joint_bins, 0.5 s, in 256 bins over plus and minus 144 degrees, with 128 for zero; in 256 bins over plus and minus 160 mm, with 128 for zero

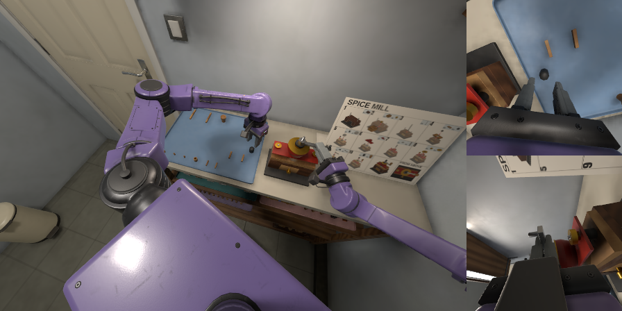R joints 91 36 56 106 132 -46 -110, 573 14 179, 67 74 0, 0 1 -100, 7. L joints 85 57 83 103 -66 -95 68, 499 255 87, 0 0 -100, 12 99 0, 38. Torso joints 810. Base. Head 40 58. Camera 103 45 662, 41 34 -85, 64 -77 0

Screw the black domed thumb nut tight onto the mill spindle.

128 128 128 128 128 128 128 0 128 128 127 128 127 129 127 104 128 128 128 128 128 128
